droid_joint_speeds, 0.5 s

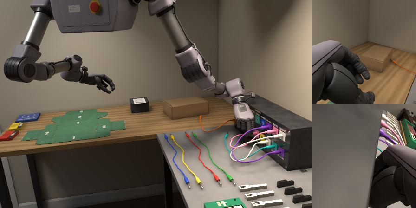R joints 6 23 56 0 -94 148, 269 -558 69, 2 -7 -100, -91 -41 1, 0, tips 14 38 124, 21 55 126, 5 52 126, -12 42 56, -28 40 51. L joints -43 5 135 52 -46 -11, 256 135 253, 10 -65 -75, -97 8 -21, 22, tips 15 -28 124, 22 -65 125, 5 -66 125, -11 -40 66, -27 -38 59. Torso joints 685. Base. Camera -987 -616 596, 89 36 -29, 36 -93 -6

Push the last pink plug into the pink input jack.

[-0.11, -0.04, 0.14, 0.00, -0.04, 0.05, 1.00, -0.012, -0.084, 0.047, 0.005, 0.056, 0.022, 0.000, 0.057, 0.025, -0.001, -0.002, 0.012, 0.000, -0.002, 0.008, -0.02, 0.04, 0.01, 0.01, 0.02, 0.01, 0.77, 0.000, 0.000, 0.000, 0.000, 0.000, 0.000, 0.000, 0.000, 0.000, 0.000, 0.000, 0.000, 0.000, 0.000, 0.000, 0.000, 0.001, -0.001, 0.000]
